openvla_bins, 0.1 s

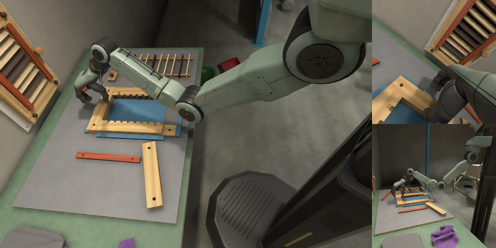R -372 -102 925, 8 58 81, -99 -5 13, 58, tips 20 17 148, 31 94 150, 8 94 150, -13 49 79. Base. Camera 746, -10 -58 -81

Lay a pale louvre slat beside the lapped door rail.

130 123 129 128 128 128 127 128 129 128 128 127 128 128 127 128 128 128 128 128 128 128
